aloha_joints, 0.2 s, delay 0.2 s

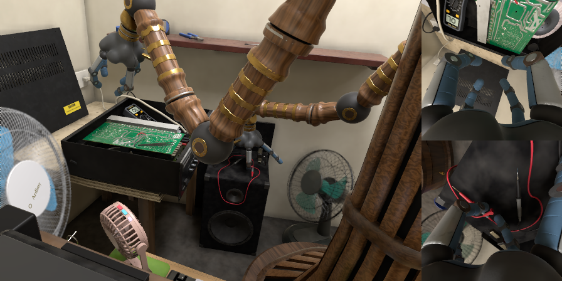R joints -6 24 -26 58 8 -86 60, 621 -36 459, -9 -9 -99, 86 -51 -3, 25, tips 0 -23 179, 146 0 157, 0 22 179, -146 0 157. L joints 47 20 -20 122 5 -111 -1, 619 550 891, 43 25 -87, -81 -31 -50, 67, tips 0 43 179, 43 0 179, 0 -43 179, -43 0 179. Torso joints 271. Camera -366 679 1189, 79 -41 -46, -42 -90 7
[0.822, 0.354, -0.352, 2.136, 0.089, -1.937, -0.020, 0.34, 0.000, 0.043, 0.179, 0.043, 0.000, 0.179, 0.000, -0.043, 0.179, -0.043, 0.000, 0.179, -0.108, 0.412, -0.462, 1.020, 0.148, -1.510, 1.047, 0.13, 0.000, -0.023, 0.179, 0.146, 0.000, 0.157, 0.000, 0.022, 0.179, -0.146, 0.000, 0.157, 0.271]

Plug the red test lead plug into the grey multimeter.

[0.822, 0.353, -0.352, 2.136, 0.089, -1.937, -0.020, 0.34, 0.000, 0.043, 0.178, 0.043, 0.000, 0.179, 0.000, -0.043, 0.178, -0.044, 0.000, 0.179, -0.107, 0.409, -0.462, 1.022, 0.148, -1.508, 1.046, 0.10, 0.000, -0.018, 0.179, 0.146, 0.000, 0.158, 0.000, 0.018, 0.179, -0.146, 0.000, 0.158, 0.271]
